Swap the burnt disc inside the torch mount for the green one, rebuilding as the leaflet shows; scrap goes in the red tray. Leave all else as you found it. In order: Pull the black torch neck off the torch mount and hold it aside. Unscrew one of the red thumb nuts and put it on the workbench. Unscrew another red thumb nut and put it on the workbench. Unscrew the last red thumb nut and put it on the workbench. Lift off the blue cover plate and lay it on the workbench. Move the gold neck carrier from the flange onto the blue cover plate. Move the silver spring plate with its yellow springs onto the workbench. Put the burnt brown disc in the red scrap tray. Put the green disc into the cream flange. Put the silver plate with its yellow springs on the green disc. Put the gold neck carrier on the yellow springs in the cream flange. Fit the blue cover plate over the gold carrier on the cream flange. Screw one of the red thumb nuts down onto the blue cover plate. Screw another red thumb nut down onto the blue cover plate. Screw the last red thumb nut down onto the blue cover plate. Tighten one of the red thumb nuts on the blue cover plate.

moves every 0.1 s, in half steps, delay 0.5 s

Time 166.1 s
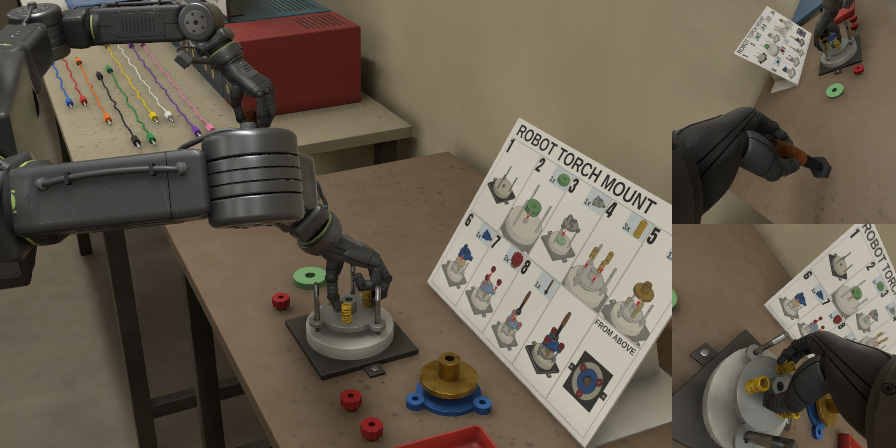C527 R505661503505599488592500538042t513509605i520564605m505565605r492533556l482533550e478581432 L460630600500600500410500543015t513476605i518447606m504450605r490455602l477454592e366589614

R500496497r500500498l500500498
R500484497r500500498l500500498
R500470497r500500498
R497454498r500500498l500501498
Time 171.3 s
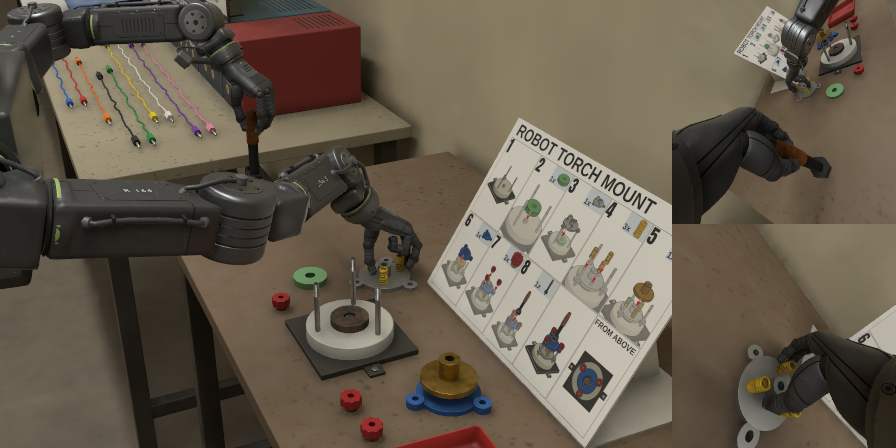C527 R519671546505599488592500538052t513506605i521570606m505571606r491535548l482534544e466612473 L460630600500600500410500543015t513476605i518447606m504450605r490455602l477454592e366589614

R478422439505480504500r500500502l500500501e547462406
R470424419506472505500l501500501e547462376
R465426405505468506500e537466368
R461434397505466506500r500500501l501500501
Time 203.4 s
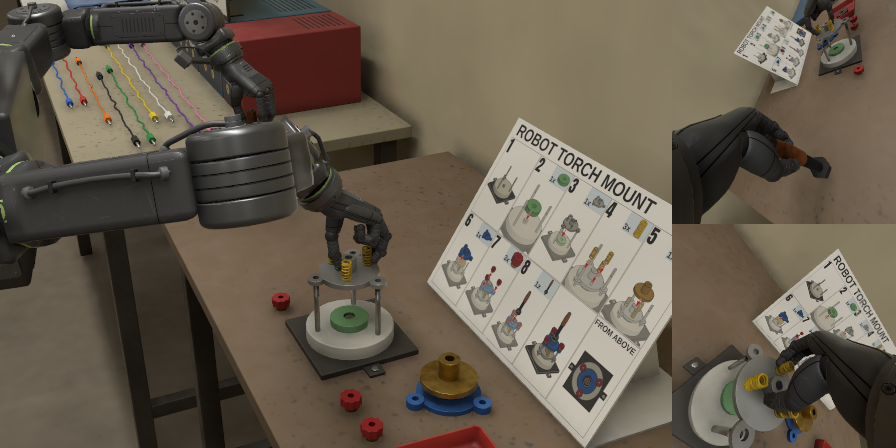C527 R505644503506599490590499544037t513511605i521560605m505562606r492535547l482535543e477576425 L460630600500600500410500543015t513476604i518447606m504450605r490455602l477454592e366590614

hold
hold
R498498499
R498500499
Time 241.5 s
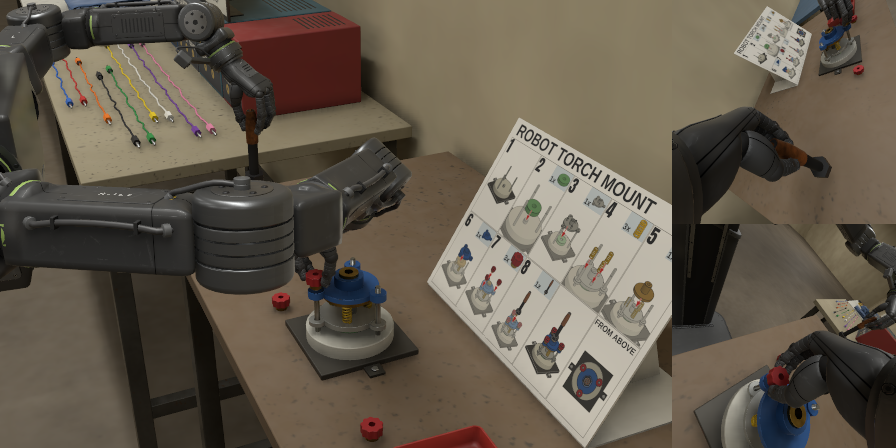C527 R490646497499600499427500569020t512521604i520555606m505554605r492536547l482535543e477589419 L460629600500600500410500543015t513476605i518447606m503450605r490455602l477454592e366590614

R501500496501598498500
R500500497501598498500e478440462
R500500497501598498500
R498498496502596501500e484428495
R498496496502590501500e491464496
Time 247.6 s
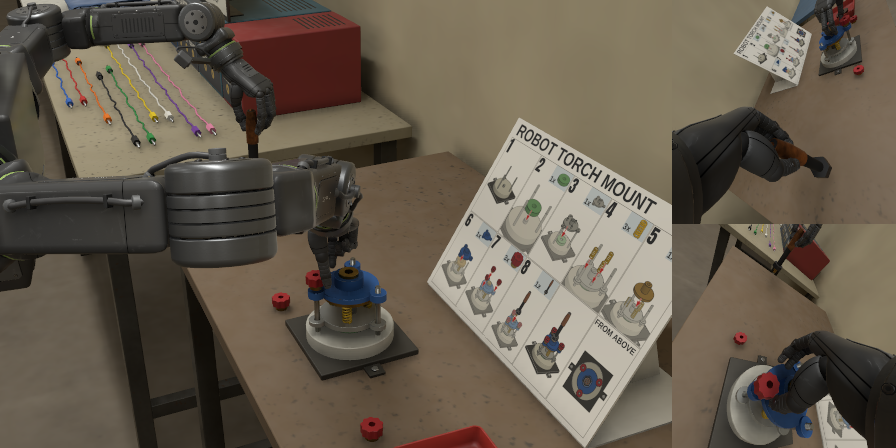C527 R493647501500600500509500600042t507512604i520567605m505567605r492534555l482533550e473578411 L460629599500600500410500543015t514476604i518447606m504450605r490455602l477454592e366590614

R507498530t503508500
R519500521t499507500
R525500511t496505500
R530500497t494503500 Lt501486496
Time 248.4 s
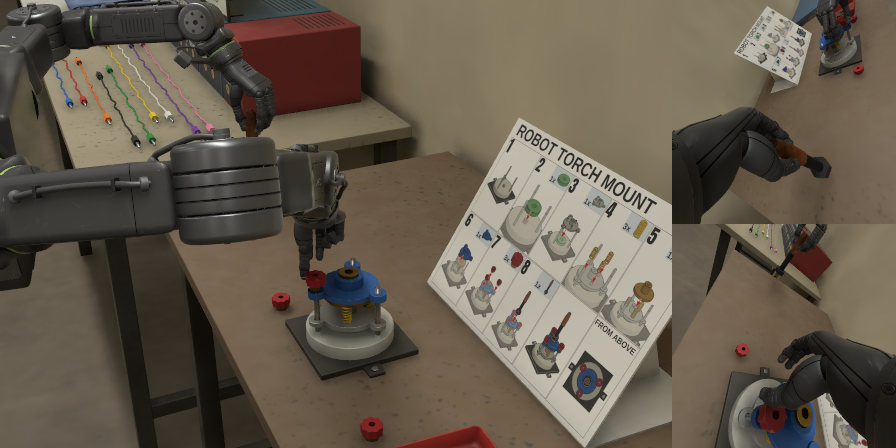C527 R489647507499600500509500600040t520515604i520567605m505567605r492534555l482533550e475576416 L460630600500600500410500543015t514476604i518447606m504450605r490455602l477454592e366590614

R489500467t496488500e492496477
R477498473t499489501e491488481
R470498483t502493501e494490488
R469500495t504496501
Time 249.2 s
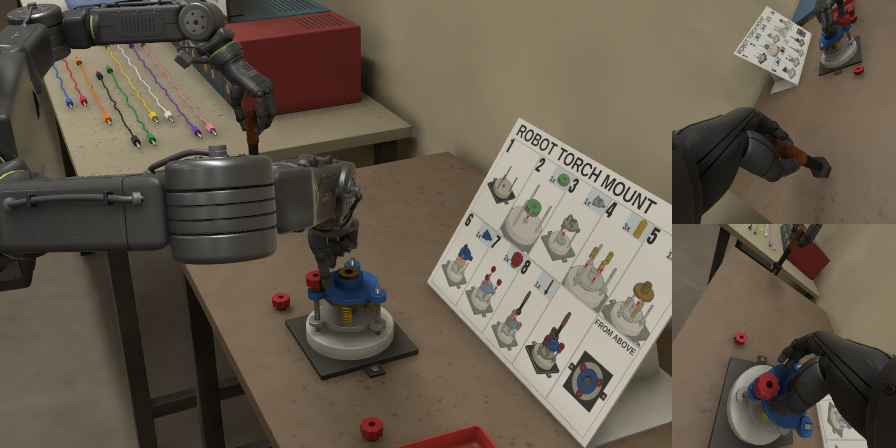C527 R493647501500600500509500600045t507509604i520567605m505567605r492534555l482533550e473578411 L460629599500600500410500543015t513476604i518447606m504450605r490455602l477454592e366590614

R489480525t502509500
R496476519t500510500
R501476508t499507500
R509484482t498501500
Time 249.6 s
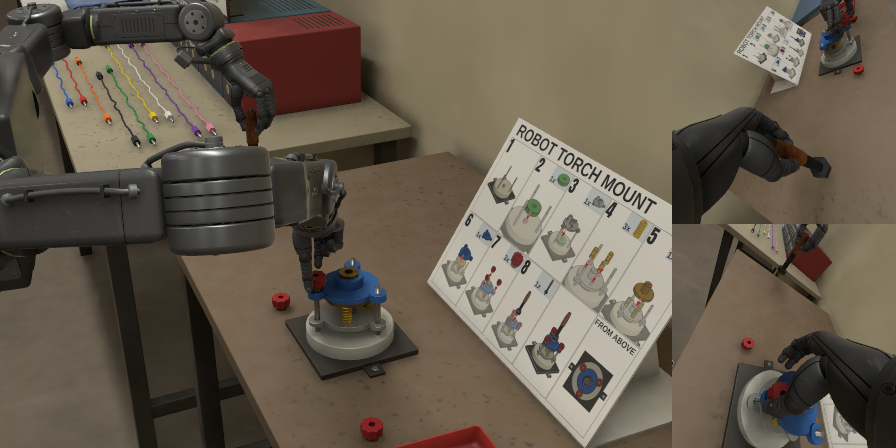C527 R488647502499600500509500600050t512504604i520567605m505567605r492534555l482533550e473576411 L460629599500600500410500543015t513476604i518447606m504450605r490455602l477454592e366590614

R516492455
R517498443t499498500
R515500446e487510461
R508498466t500499500
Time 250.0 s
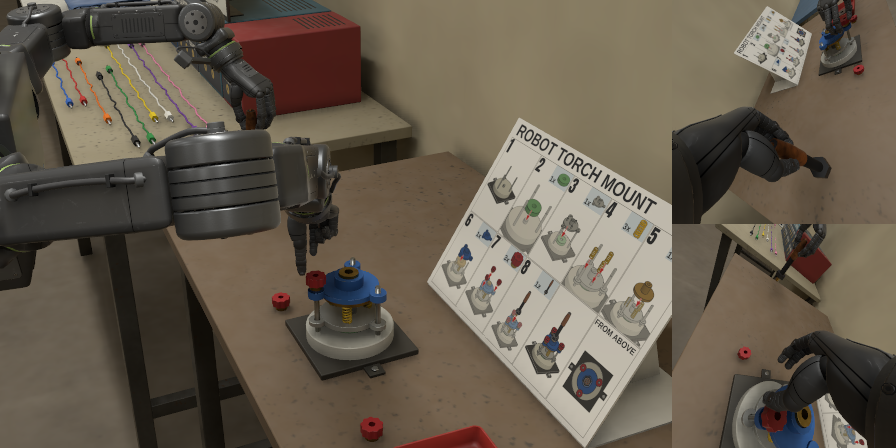C527 R487644507500600500509500600041t514513604i520567605m505567605r492534555l482533550e474574415 L460630600500600500410500543015t513476604i518447606m504450605r490455602l477454592e366590614

R503498485
hold
hold
hold
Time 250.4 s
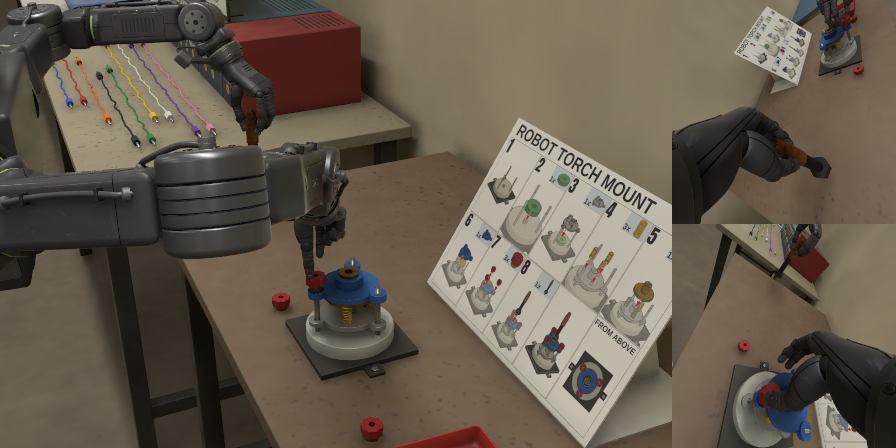C527 R489643500500600500509500600041t513513604i520567605m505567605r492534555l482533550e472575409 L460629599500600500410500543015t513476604i518447606m504450605r490455602l477454592e366590614

R506512502
R512524507500500497500 Lt503485496
R506526512
R492516514
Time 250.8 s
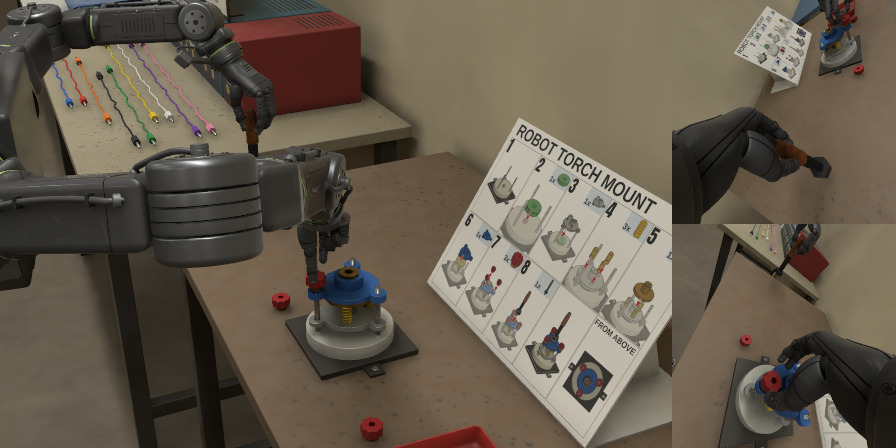C527 R490643497499600500509500600042t513512604i520567605m505567605r492534555l482533550e471575406 L460630600500600500410500543015t513476604i518447606m504450605r490455602l477454592e366590614

R479506515
R472500514
R474500518
R481500526t503506500
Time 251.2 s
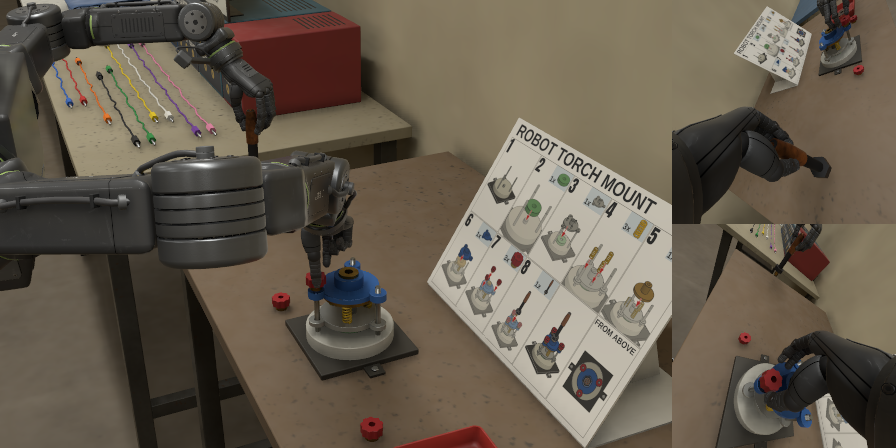C527 R492645498500600500509500600042t513512604i520567605m505567605r492534555l482533550e472577407 L460629599500600500410500543015t513476604i518447606m504450605r490455602l477454592e366590614

R493500530t503508500e509494532
R505498531t502511500e509498532
R519498524t499512500e508504526
R527498515t496512500e507512515
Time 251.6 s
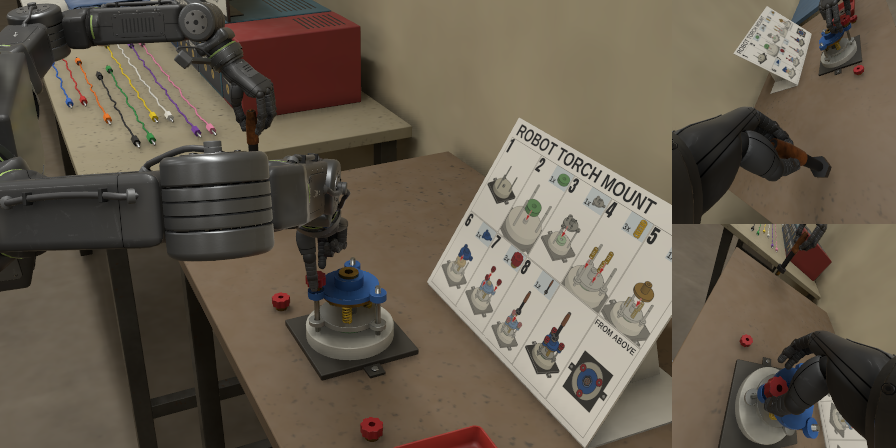C527 R489647501501600499509500600047t510507604i520567605m505567605r492534555l482533550e473576410 L460629599500600500410500543015t514476605i518447606m504450605r490455602l477454592e366590614

R533498499t493508500e503512502
R531500488t491503500
R525500476t492497500
R514498471t495494500
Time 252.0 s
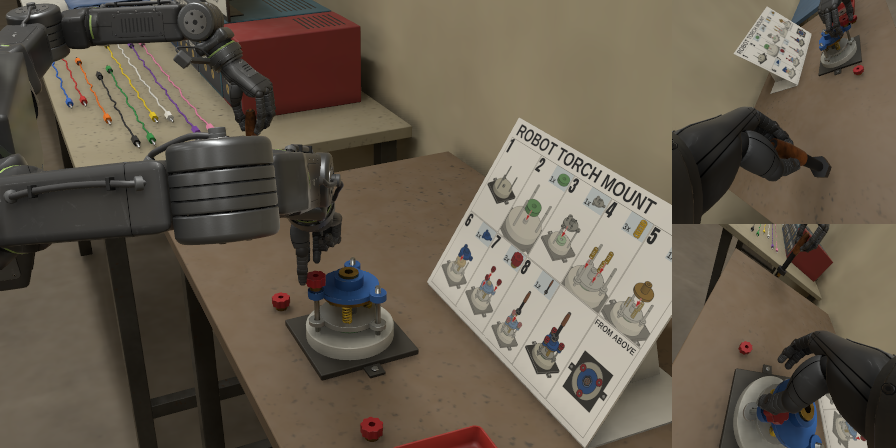C527 R488647505500600499509501600048t517506604i520567605m505567605r492534555l482533550e474575414 L460629599500600500410500543015t514476605i518447606m504450605r490455602l477454592e366590614

R501498468t498494500
R489498472t501494500
R478500476t503495500
R472500484t504495500
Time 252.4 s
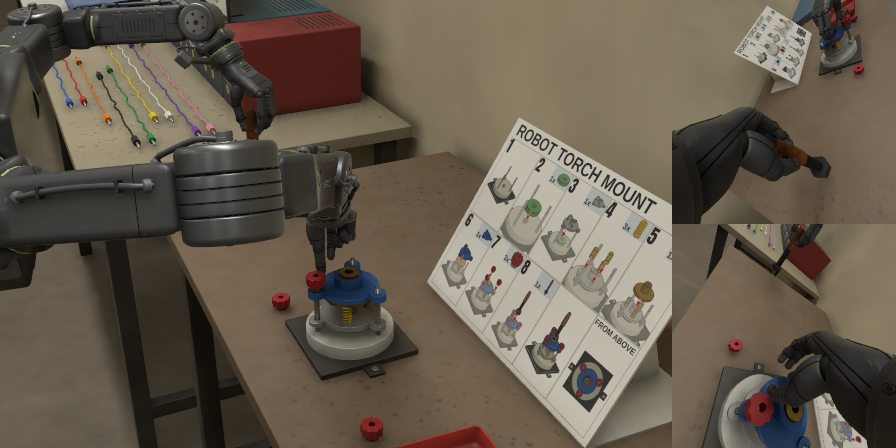C527 R494647507500600499509501600033t512521604i520567605m505567605r492534555l482533550e475577416 L460630600500600500410500543015t514476605i518447606m504450605r490455602l477454592e366590614

R466498495t506496501
R466498505t508498501
R471498516t508501501e505488521
R479500525t507505500e507488528
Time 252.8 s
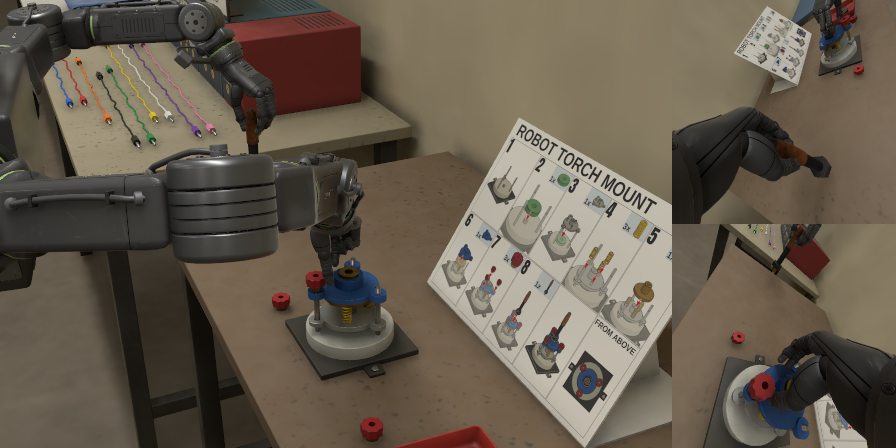C527 R494647502501600500509500600039t508515604i520567605m505567605r492534555l482533550e474578412 L460629600500600500410500543015t514476605i518447606m504450605r490455602l477454592e366590614

R493498530t504506500e509494532
R506498529t501507500e509500529 Lt501485495m500501499
R519498521e508506523
R526498512t496505500
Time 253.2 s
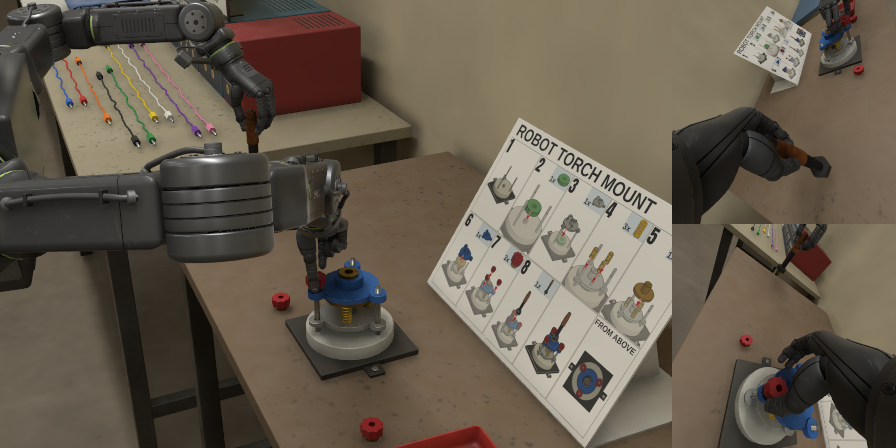C527 R489647501501600500509500600048t511506605i520567605m505567605r492534555l482533550e473577410 L460629599500600500410500543015t514476605i518447606m504450605r490455602l477454592e366590614

R531498498t494504499
R531500488t491501499
R525502476t490497500
R518502469t490493500
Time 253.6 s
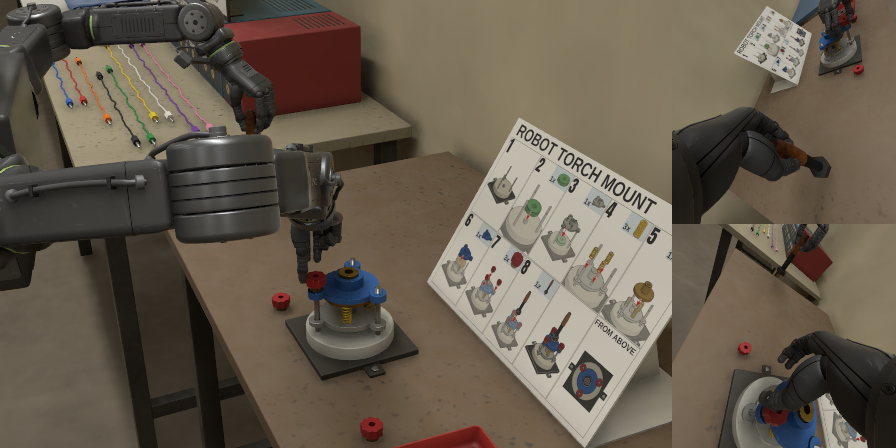C527 R488647506500600499509501600044t519510605i520567605m505567605r492534555l482533550e474575415 L460630600500600500410500543015t513476605i518447606m504450605r490455602l477454592e366590614

R503502465t493491501
R489500467t496490501
R476498475t499493501
R472498484t502497500
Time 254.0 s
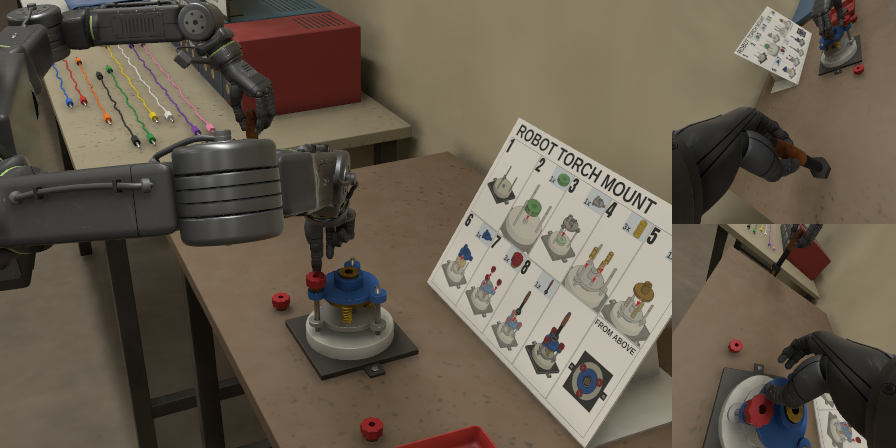C527 R493646507500600499509501600034t517521603i520567605m505567605r492534555l482533550e475577416 L460630600500600500410500543015t513476604i518447606m504449605r490455602l477454592e366590614

R469498495t504500500
R469500505t505502500e500484507
R474500515t506504500
R479500525
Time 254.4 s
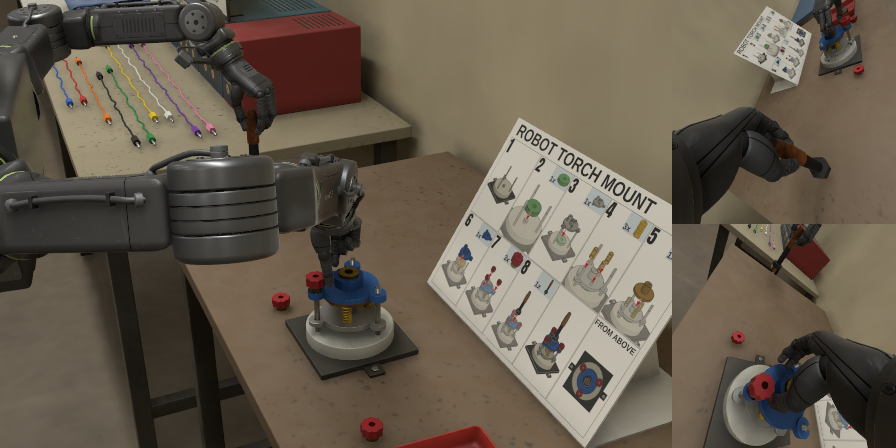C527 R494647502501600500509500600042t508512604i520567605m505567605r492534555l482533550e474578412 L460629599500600500410500543015t513476604i518447606m504449605r490455602l477454592e366590614

R493498530t506508501
R505498531t504511500
R519498524t500511500
R527498515t497510500
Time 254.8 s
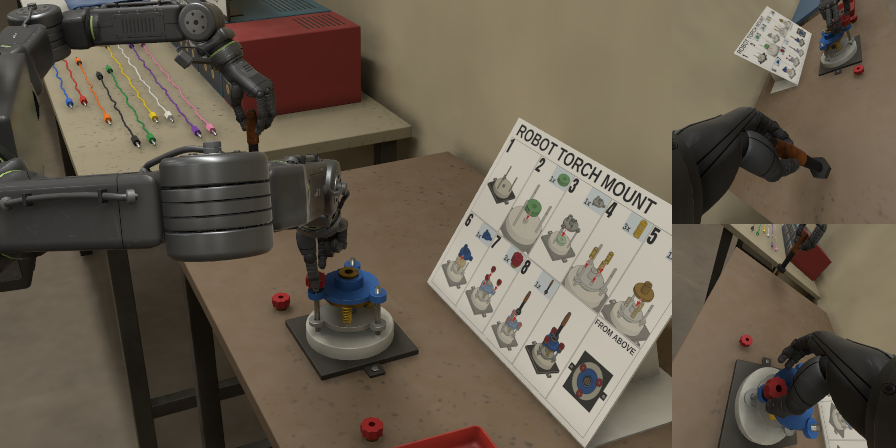C527 R489647501501600500509500600048t508506604i520567605m505567605r492534555l482533550e473576410 L460629599500600500410500543015t513476604i518447606m504449605r490455602l477454592e366590614

R533498499t494506500 Lt503486496m500502500
R533500489
R530500480t486503500
R520502470t487497500
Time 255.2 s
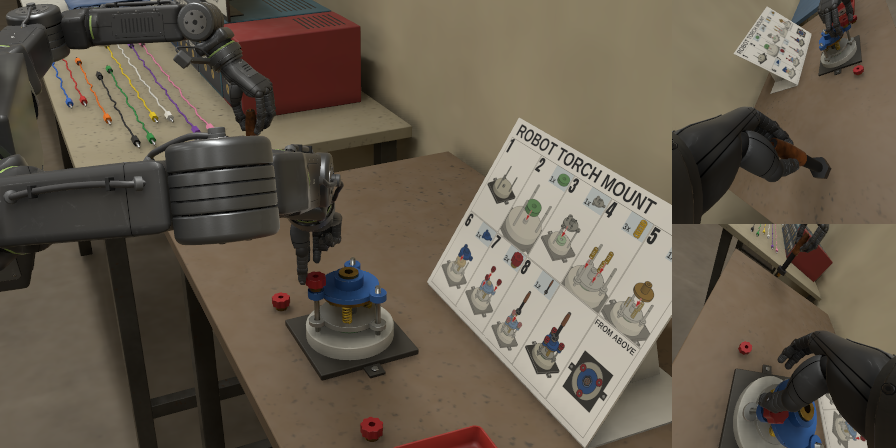C527 R488647506500600499509501600044t518511605i520567605m505567605r492534555l482533550e474575414 L460629600500600500410500543015t513476604i518447606m504449605r490455602l477454592e366590614

R503500465t491493500
R489496467t495492500
R484488471t500494500
R485482474t504495500e489488477
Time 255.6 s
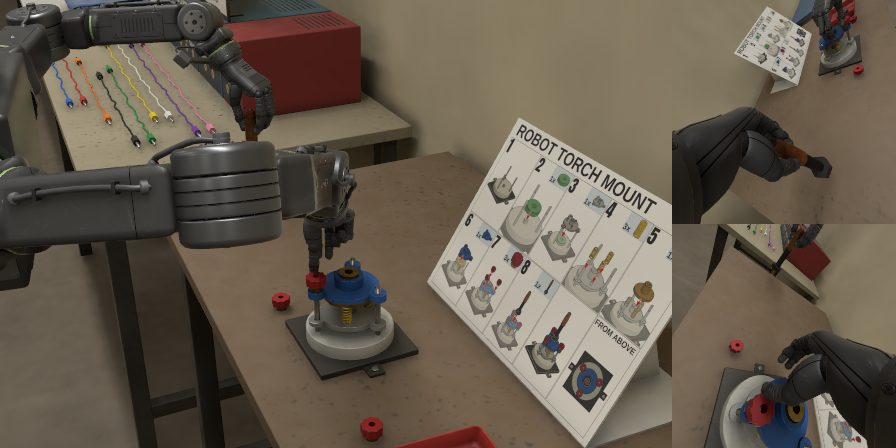C527 R493647507500600500509500600033t519521604i520567605m505567605r492534555l482533550e475577416 L460629600500600500410500543015t514476604i518447606m504450605r490455602l477454592e366590614

R483478475t505497500e488484476
R479478477t504499500e488484479
R483484483
hold
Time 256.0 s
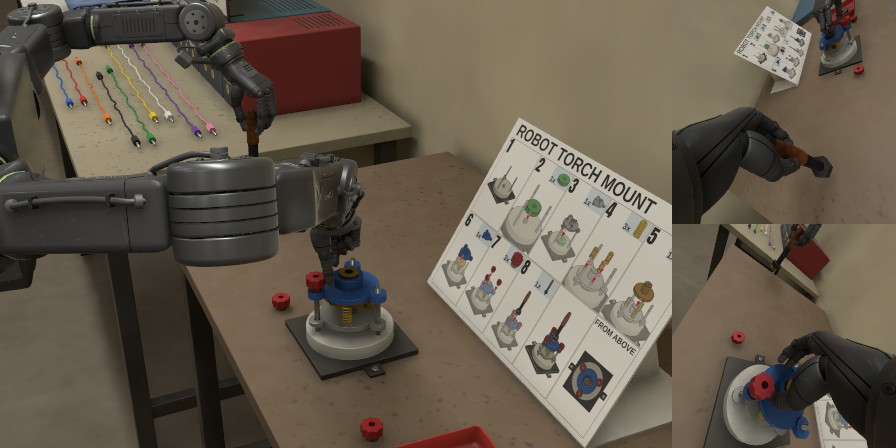C527 R494647502501600500509500600038t507516604i520567605m505567605r492534555l482533550e474578411 L460629599500600500410500543015t514476604i518447606m504450605r490455602l477454592e366590614

hold
hold
R505494484500506500500t500498501i500503500m500503500
R510490465500514500500t500497501i500504500m500504500
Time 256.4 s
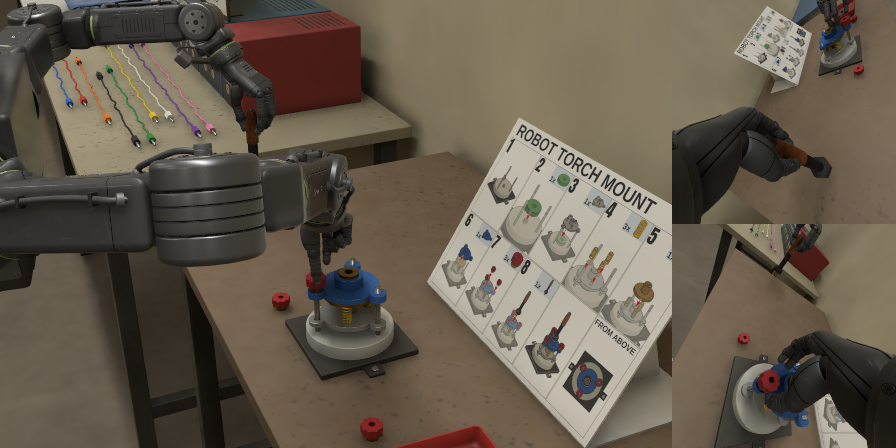C527 R491643498501600500509500600043t512511604i520567605m505567605r492534555l482533550e471576407 L460630600500600500410500543015t514476604i518447606m504450605r490455602l477454592e366590614

R521482438500524500500t500497500
R530480415500534500500
R536484397502542501500e451496424
R538494391500544500500
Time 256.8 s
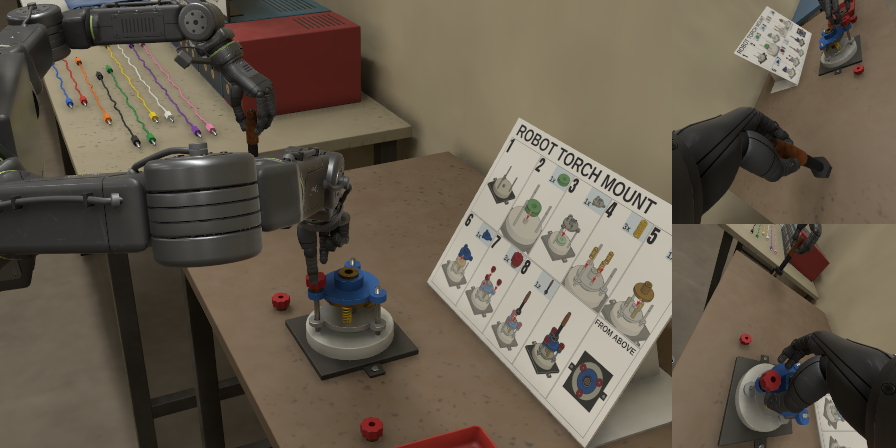C527 R491643497501600500509500600043t512511604i520567605m505567605r492534555l482533550e471575406 L460630600500600500410500543015t514476604i518447606m504450605r490455602l477454592e366590614

R538516391500544500500e452530430
R539538397500542500500
R535562404500540500500
R532574412500538500500e470552460
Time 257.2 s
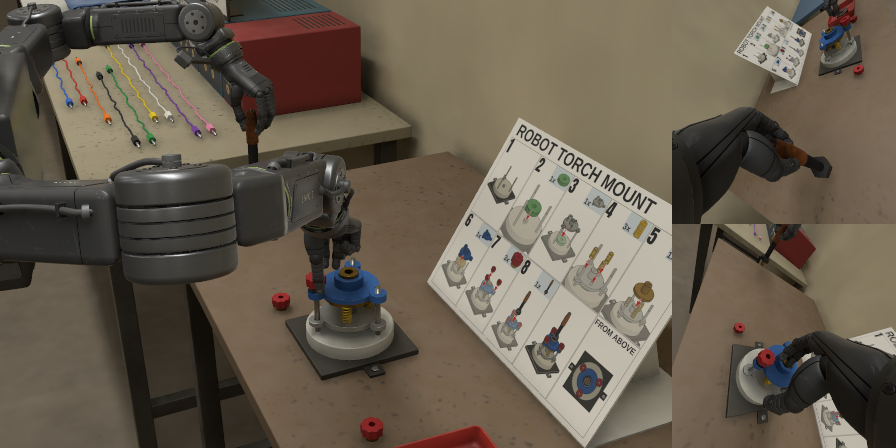C527 R495640486501600500525500597050t512508604i520571605m505571605r492534555l482533550e466575398 L460629600500600500410500543015t514476604i518447606m504450605r490455602l477454592e366590614

R528578419498534499500
R524576426498532499500
R518568441498524499500
R512560459500516500500
